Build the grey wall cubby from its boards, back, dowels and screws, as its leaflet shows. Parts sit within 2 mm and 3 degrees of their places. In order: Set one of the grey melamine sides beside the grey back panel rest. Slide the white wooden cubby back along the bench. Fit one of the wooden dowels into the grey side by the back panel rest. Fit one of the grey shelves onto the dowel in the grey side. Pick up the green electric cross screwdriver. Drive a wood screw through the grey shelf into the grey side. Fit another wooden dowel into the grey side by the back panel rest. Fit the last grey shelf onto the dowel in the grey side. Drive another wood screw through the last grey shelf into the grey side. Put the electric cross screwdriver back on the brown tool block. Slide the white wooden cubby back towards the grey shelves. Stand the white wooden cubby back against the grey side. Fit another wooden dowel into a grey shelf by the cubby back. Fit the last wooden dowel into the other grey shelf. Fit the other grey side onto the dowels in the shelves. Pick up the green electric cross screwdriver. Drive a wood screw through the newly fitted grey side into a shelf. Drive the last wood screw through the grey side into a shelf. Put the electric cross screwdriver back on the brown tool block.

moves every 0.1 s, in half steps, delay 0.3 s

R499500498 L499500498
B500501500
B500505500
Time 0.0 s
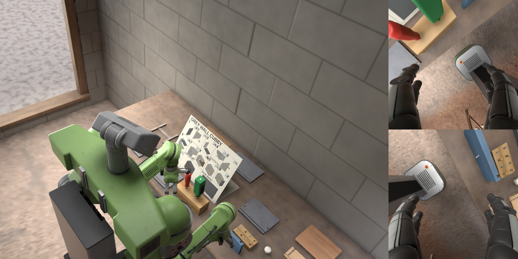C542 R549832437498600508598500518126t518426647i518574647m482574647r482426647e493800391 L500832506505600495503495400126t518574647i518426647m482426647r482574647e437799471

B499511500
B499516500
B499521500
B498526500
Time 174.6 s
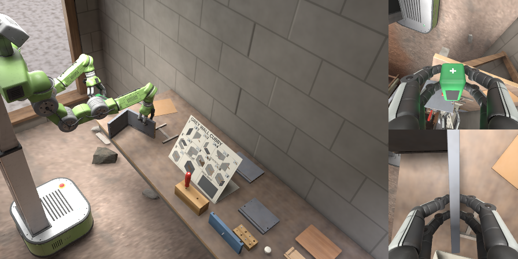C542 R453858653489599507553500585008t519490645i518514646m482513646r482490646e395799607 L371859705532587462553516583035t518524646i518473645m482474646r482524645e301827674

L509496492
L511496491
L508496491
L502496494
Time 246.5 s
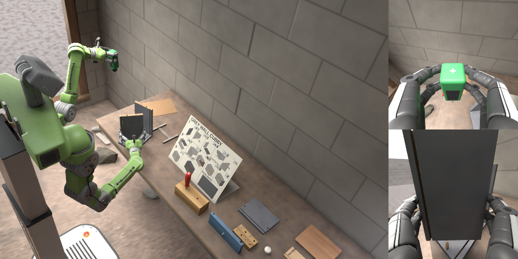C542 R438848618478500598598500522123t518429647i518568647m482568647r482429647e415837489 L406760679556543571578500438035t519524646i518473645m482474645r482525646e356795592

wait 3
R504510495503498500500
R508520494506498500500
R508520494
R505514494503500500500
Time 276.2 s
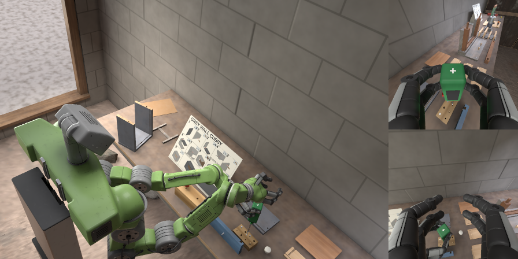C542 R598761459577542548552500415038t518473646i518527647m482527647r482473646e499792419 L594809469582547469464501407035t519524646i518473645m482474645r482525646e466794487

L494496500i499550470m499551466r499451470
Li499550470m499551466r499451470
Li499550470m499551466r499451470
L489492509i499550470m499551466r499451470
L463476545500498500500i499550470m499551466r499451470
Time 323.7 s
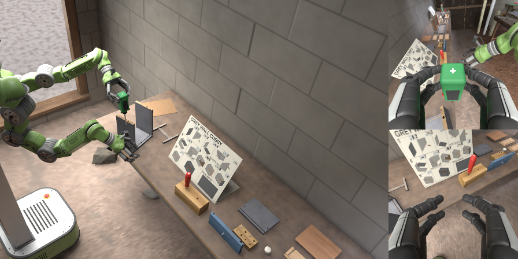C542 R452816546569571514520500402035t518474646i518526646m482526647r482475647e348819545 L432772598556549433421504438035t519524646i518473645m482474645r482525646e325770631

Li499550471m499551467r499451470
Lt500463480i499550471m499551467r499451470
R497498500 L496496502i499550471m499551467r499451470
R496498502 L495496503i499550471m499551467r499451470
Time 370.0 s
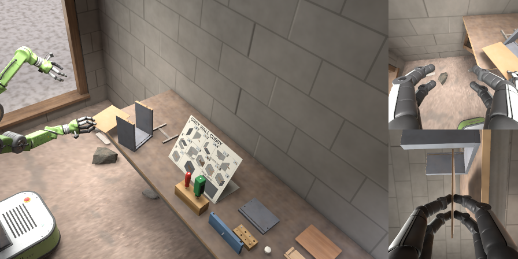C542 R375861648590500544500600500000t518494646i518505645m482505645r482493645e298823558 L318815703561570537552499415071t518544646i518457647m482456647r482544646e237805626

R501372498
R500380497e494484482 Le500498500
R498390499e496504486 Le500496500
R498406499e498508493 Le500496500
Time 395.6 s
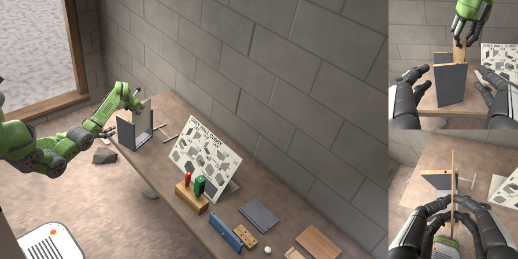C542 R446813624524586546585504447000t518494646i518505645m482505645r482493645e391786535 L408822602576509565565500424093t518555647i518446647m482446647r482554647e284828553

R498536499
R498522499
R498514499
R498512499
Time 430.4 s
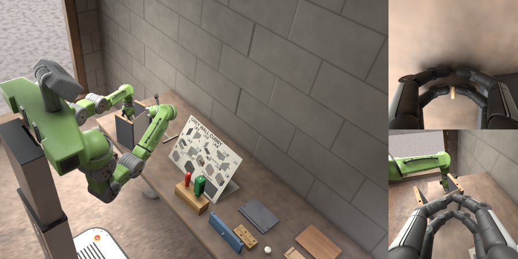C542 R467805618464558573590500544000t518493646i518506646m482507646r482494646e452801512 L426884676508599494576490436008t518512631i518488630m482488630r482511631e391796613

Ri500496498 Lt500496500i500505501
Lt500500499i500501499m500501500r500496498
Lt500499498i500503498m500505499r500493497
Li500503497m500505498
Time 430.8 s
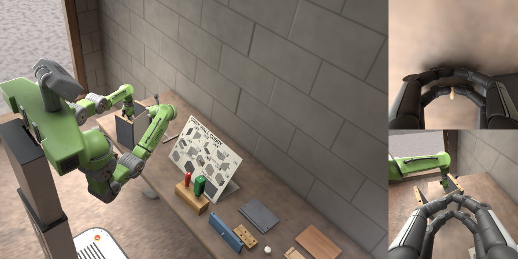C542 R467805618464557573590500544000t518493646i518506646m482507646r482494646e452801512 L426884676508599493576490436000t518507631i518493630m482489630r482509631e391796613

Lt500498498i500503498r500494497
Rt500502499
L498496493
L498490493
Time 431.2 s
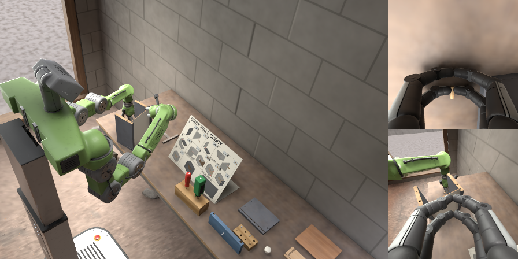C542 R467805618464557573590500544000t518493646i518506646m482507646r482494646e452801512 L426884676508599493576490436000t518507630i518494629m482490629r482508631e392796613

L498484493
L498480496
L495480496t500499500i500501500m500503499r500497499
L493480499t500499500
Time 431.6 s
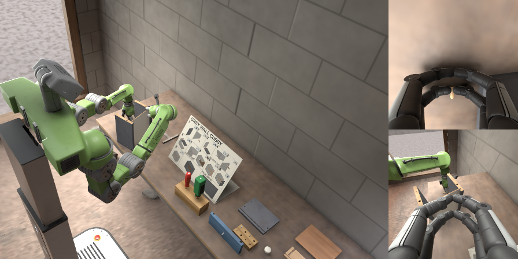C542 R467805618464558573590500544000t518493646i518506646m482507646r482494646e452801512 L426884675508599493576489436000t518507630i518494629m482489630r482508630e391796613

L492480501t500500499
L493480502t500500499r500497498
L493488499
hold
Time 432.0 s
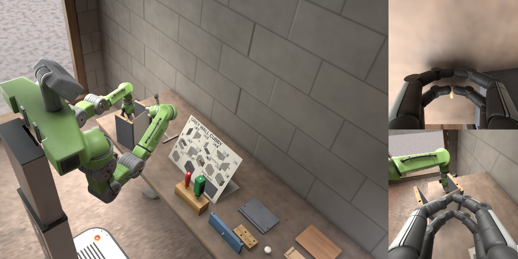C542 R467805618464557573590500544000t518493646i518506646m482507646r482494646e452801512 L426880676508599493576489436000t518507630i518494630m482489630r482508631e390796612

Lt500497499i500503498m500505497r500495497
Ri500497499
Lt500499500i500501500m500503499r500497499
hold
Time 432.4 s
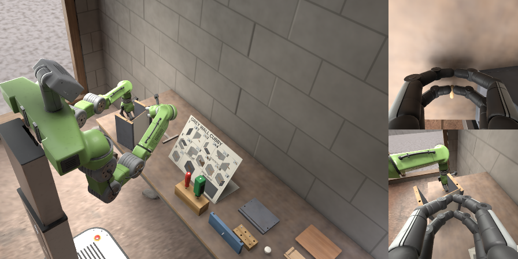C542 R467805618464558573590500544000t518493646i518506646m482507646r482494646e452801512 L425878676508599493576489436000t518508630i518494630m482489630r482507631e390795612

hold
Li500501499r500497498
Lm500503498
hold
hold
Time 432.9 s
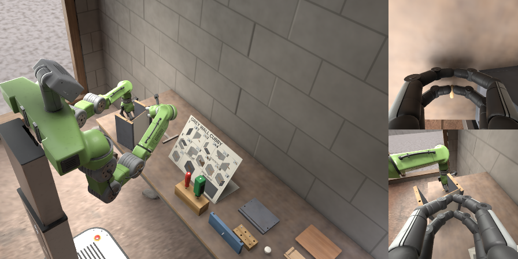C542 R467805618464558573590500544000t518493646i518506646m482507646r482494646e452801512 L425878676508599493576489436000t518507630i518494630m482489631r482507631e390795612

L493476499
L486452504
L483442507e490488502
L483442507500502497500
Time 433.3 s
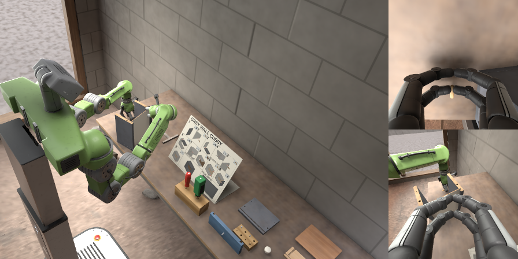C542 R467805618464558573590500544000t518493646i518506646m482507646r482494646e452801512 L425878676508599493576489436000t518507630i518494629m482489631r482507631e390795612

L488442505500504494500
L490444502499508489500
L494444498498516477500
L498444493498520469500
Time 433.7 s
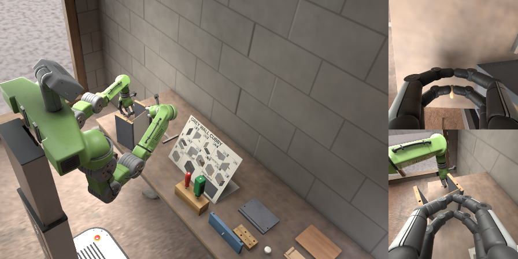C542 R467805618464557573590500544000t518493646i518506646m482507646r482494646e452801512 L422867678509599493576489435000t518507630i518494629m482489630r482507631e387793611

L502444489500524463500
L505446488501526459500
L506446487504526456500
L509446487508526454500
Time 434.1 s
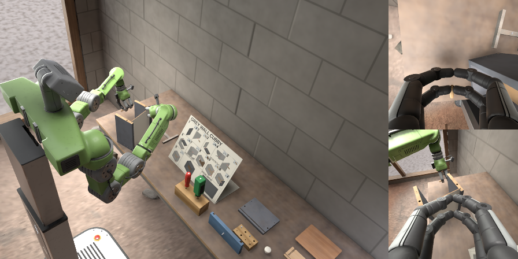C542 R467805618464557573590500544000t518493646i518506646m482507646r482494646e452801512 L421855679523597492566478428000t518507630i518494629m482489630r482507631e382791610

L509448487509526453500
Ri500496499 L509448487511524451500
L507446485514522451500e473516498
Ri500496498r500503498e502500504 L507444485516522451500e476518497
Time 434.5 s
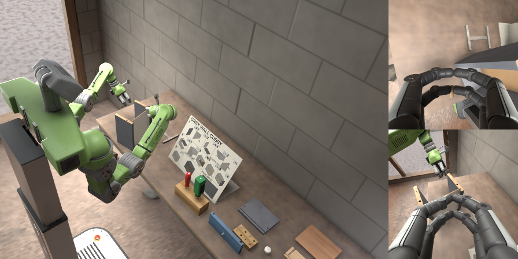C542 R467805618464558573590500544000t518493646i518506646m482507646r482494646e452801512 L423843676550586489541465416000t518507630i518494629m482489630r482507631e375792608

L509446487516520451500
L509446487519516450500
Rr500503499 L510448485521514449500
L513446485523512449500
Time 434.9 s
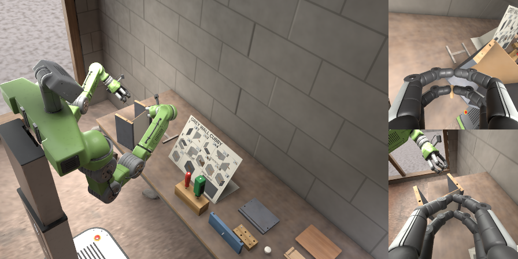C542 R467805618464558573590500544000t518493646i518506646m482507646r482494646e452802513 L426831674575564486513465407000t518507630i518494629m482489630r482507631e369795606

L517446483525510450500
L521452479522508453500
L531462474518504460500
L538472469514502472500
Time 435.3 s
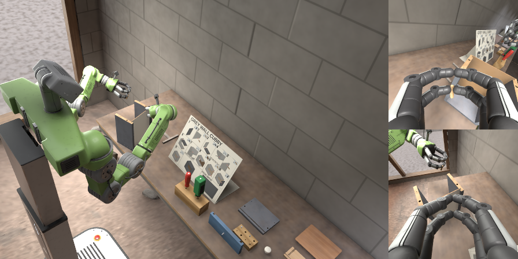C542 R467805618464558573590500544000t518493646i518506646m482507646r482493646e452801512 L428818672592536485492480402000t518507630i518494629m482489630r482507631e365798604

L546482463509502481500
L554492459504500490500
L561498455501500496500
L565500453
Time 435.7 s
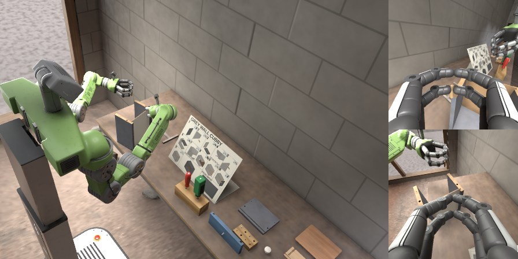C542 R467805618464558573590500544000t518493646i518506646m482507646r482493646e452801513 L435809667598512485485498401000t518507630i518494629m482489630r482507631e366804599

L559500456
L553502461
R500498497 L535510472
L519520482
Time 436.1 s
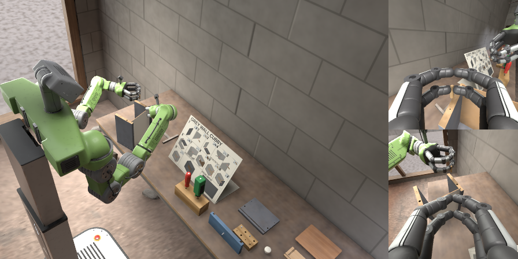C542 R467805618464558573590500544000t518493646i518506646m482507646r482493646e452801513 L448809658599508485485500401000t518507630i518494629m482489630r482507631e371808592

Rr500504499 L507524492
L501520496
L500510497
hold
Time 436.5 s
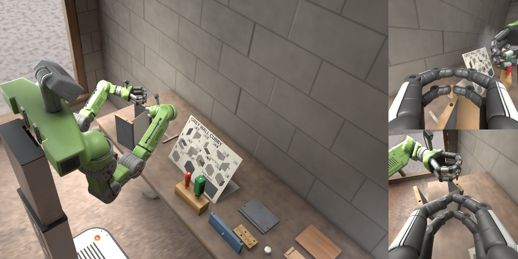C542 R467805618464557573590500544000t518493646i518506646m482507646r482493646e452801513 L456811652599508485485500401000t518507630i518494629m482489630r482507631e373811587

hold
hold
hold
hold
hold
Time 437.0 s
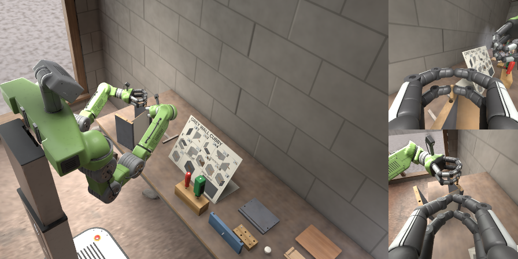C542 R467805618464558573590500544000t518493646i518506646m482507646r482494646e452801513 L457814652599508485485500401000t518507630i518494629m482489631r482507631e373812587

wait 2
L497502497500500497500
L496504499498500493500
L496506502497500495500
L496504502497500495500
Ri500497499
L498500496
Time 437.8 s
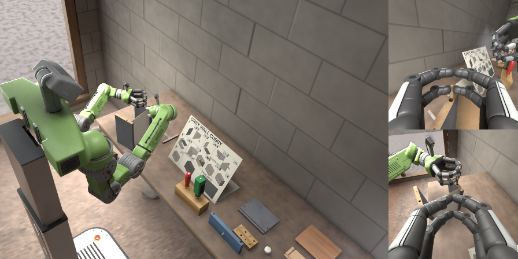C542 R467805618464557573590500544000t518493646i518506646m482507646r482494646e452801513 L456815652599505485485500401000t518507630i518494629m482489631r482507631e373812587

hold
hold
L500496497
hold
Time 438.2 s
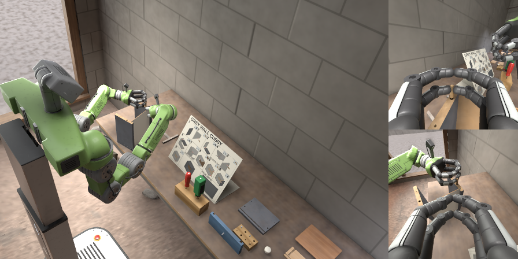C542 R467805618464558573590500544000t518493646i518506646m482507646r482494646e452801513 L455816653599503485485499401000t518507630i518494629m482489631r482507631e373813588

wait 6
L500504497
L500508497
L500508497
L500508497
hold
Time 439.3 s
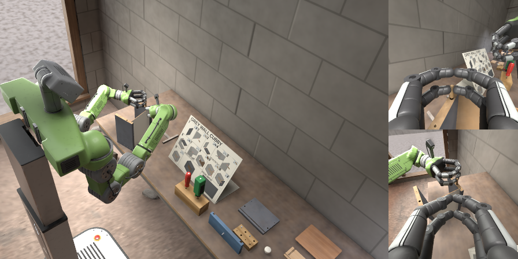C542 R467805618464558573590500544000t518493646i518506646m482507646r482494646e452801513 L455816653599503485485499401000t518507630i518494629m482489631r482507631e373813588

hold
hold
Ri500496498
hold
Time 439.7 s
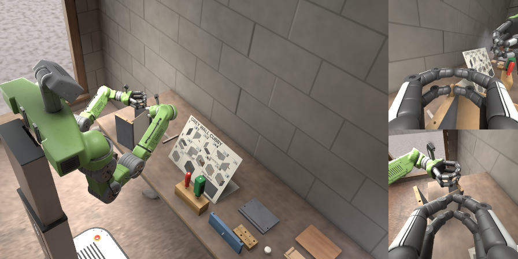C542 R467805618464557573590500544000t518493646i518506646m482507646r482494646e452801513 L455818653599503485485499401000t518507630i518494629m482489631r482508631e373813588

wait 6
Li500500499m500503499r500498499
Lt500503500i500496500m500500499r500502499
Lt500507501i500492501m500496500r500507500
Lt500509500i500491501m500494500r500509500
Lt500506500i500493501
Lt500503500
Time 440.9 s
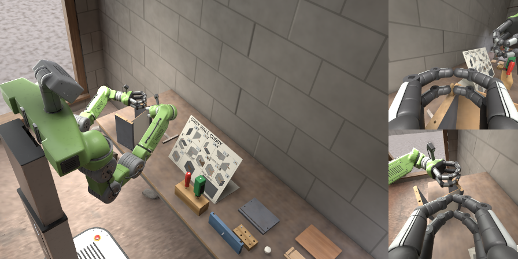C542 R467805618464558573590500544000t518493646i518506646m482507646r482494646e452801513 L455818653599503485485499401001t518509630i518492629m482489630r482508630e373813588

Lm500499500
hold
hold
Ri500497499
hold
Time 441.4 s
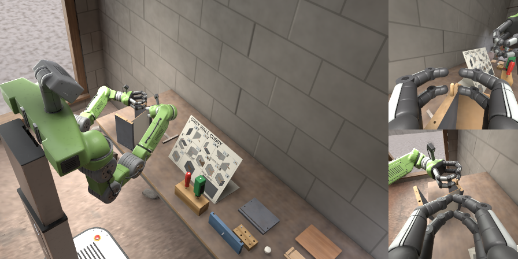C542 R467805618464558573590500544000t518493646i518506646m482507646r482494646e452801513 L456818653599503485485499401017t518517631i518484630m482483630r482517631e373813588

hold
Rr500503498 L500482497
L501468496500500503500
L505472491504500520500
L509484487508500539500
L512494484511500555500
L513500482512500563500
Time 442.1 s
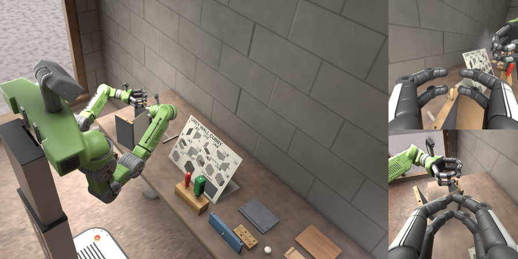C542 R467805618464558573590500544000t518493646i518506646m482507646r482494646e452801513 L456815653599505485485499401017t518517631i518484630m482483630r482517631e373812588

L513504482512500563500
L512504486511500557500
L508510491507500535500
L502516494503500515500
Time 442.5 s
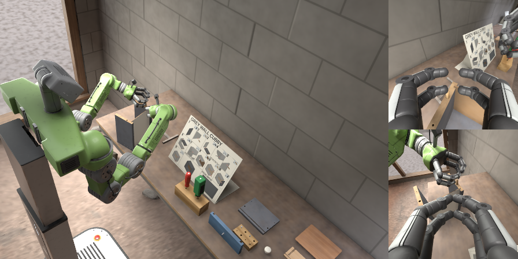C542 R467805618464558573590500544000t518493646i518506646m482507646r482494646e452801513 L458815650588546487485500401017t518517631i518484630m482483630r482517631e376806587

L498522496
L497526497m500500501
L497528497
L495532496
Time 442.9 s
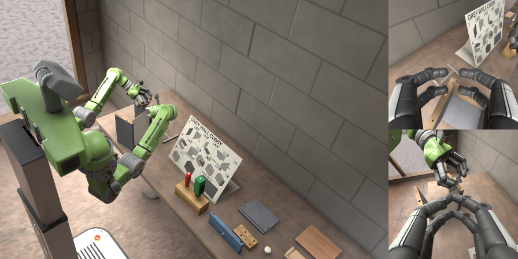C542 R467805618464557573590500544000t518493646i518506646m482507646r482494646e452801513 L460818649576564489485501401017t518517631i518484630m482483630r482517631e381800588

Lm500500502
Lm500500503
L497526497
Lm500500504
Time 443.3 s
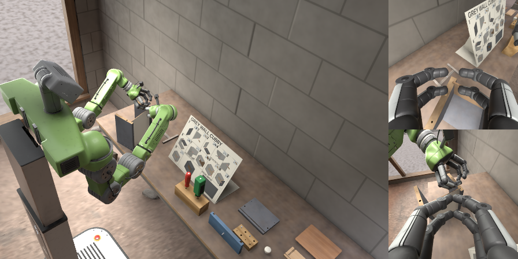C542 R467804617464557574590500544000t518493646i518506646m482507646r482494646e452801513 L460819649576564490485502401017t518517631i518484630m482483629r482517631e381801588

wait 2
Ri500496499 L495500496m500499504
L494474498m500499505
Rt500503499 L492448501
Ri500496498 L483432504m500501499
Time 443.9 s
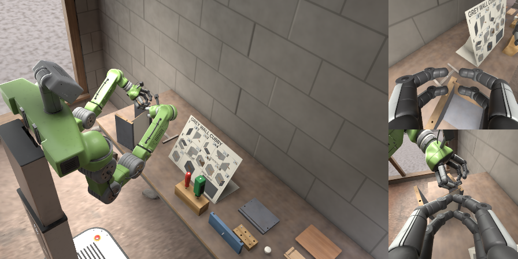C542 R467804617464557574590500544000t518493646i518506646m482507646r482494646e452801513 L460819649575565490485503401017t518517631i518484630m482483630r482517631e381801588

L460440513m500501497
L436454524
L426464531
L424470535
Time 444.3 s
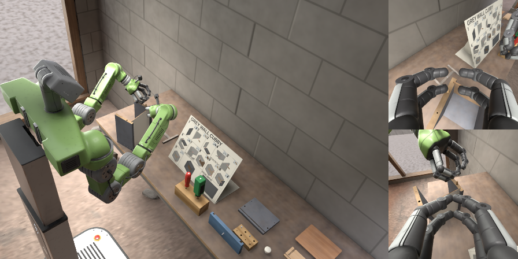C542 R467805618464558573590500544000t518493646i518506646m482507646r482494646e452801513 L456809650576565489485500401017t518517631i518484631m482483633r482517631e381796590

L429474533500502500500
L440476527
L465484512
hold
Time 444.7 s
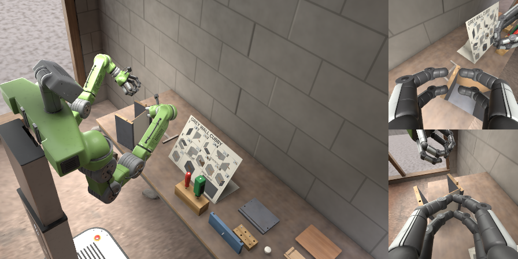C542 R467805618464557573590500544000t518493646i518506646m482507646r482494646e452801513 L440801657576564489485500401017t518517631i518484631m482484631r482517631e375790594

Rr500504499 L500498494
Rt500502499
hold
Ri500497498
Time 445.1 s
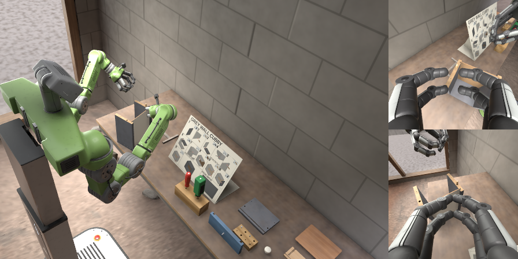C542 R467805618464558573590500544000t518493646i518506646m482507646r482494646e452801513 L434799660576564488484500401017t518517631i518484631m482484631r482517631e372786597

hold
hold
hold
R534510464500510500500
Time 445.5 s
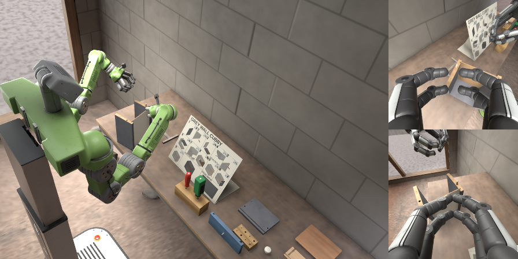C542 R467805618464558573590500544000t518493646i518506646m482507646r482494646e452801513 L434799660576564488484500401017t518517631i518484631m482484631r482517631e372786597

R567522429498522499500t500499499i500500499m500500499r500500499 L500498497
R582526415496528499500t500493500i500507501m500507500r500493500
R585524415496530499500t500489500i500512501m500511500r500488500
R585522417496530499500t500490501m500511501r500489501
R585518420496528502500m500507501
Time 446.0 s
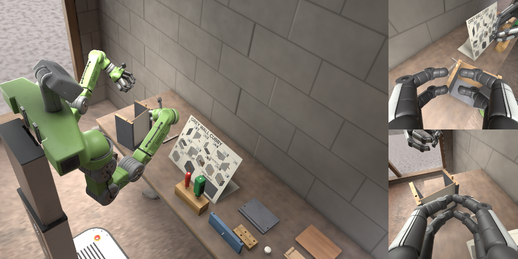C542 R474807611470558576593500537000t518493646i518506646m482507646r482494646e452804507 L434799661576564488484500401017t518517631i518484631m482484631r482517631e372786597

R584514422496528502500
R585512423496530502500
R587508422496530502500
R583504423495530503500
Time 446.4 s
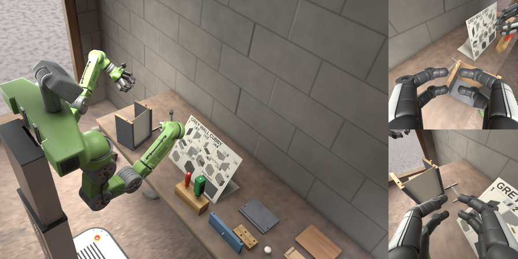C542 R494812594487560579599501516019t518482647i518517647m482518646r482483646e452808496 L434799660576564488484500401017t518517631i518484631m482484631r482517631e372786597

R581502425495530503500
R581502428495528503500
R581500428495528503500
R579500428495528506500
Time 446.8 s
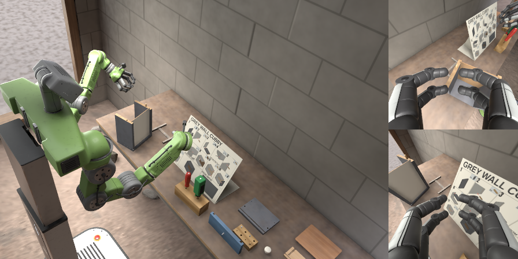C542 R513814577503562578600503494021t518481647i518518647m482518647r482482647e453808490 L434799660576564488484500401017t518517631i518484631m482484631r482517631e372786597

R577502427495528506500
R577504424495528503500
R574506421495526503500
R572510420495526503500
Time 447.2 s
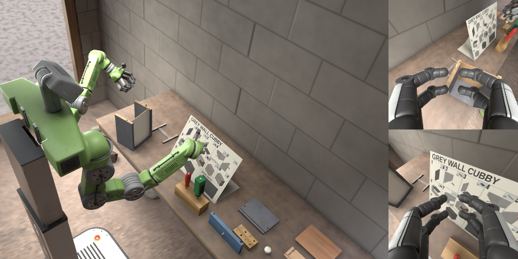C542 R531814562516566574596506473021t518481647i518518647m482518647r482482647e457806486 L434799660576564488484500401017t518517631i518484631m482484631r482517631e372786597

R572516417495528503500
R573520413494528500500
R573528407494526500500
R571536403494526500500
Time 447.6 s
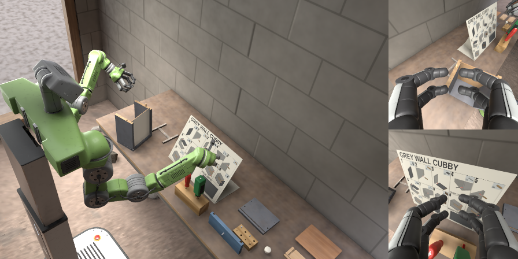C542 R548816545528569567589508455021t518481647i518518647m482518647r482482647e463804483 L434799660576564488484500401017t518517631i518484631m482484631r482517631e372786597

R571544397494528500500
R572550393496528499500
R571558387496526499500
R571566382494526498500
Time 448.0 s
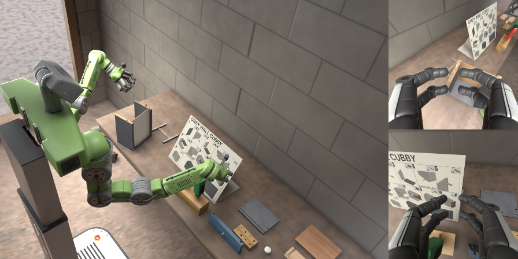C542 R565823525539572558578508438021t518481647i518518647m482518647r482482647e468804478 L434799660576564488484500401017t518517631i518484631m482484631r482517631e372786597

R568570382495526496500
R564572386495526496500
R560572391494524495500
R555572394495522493500
